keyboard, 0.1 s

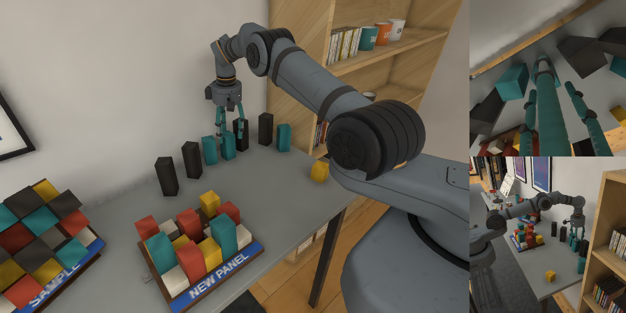R -48 455 793, -4 100 6, 62 -2 79, 72. Base. Camera 557, -3 57 82, 100 5 0

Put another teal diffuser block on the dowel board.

> x40
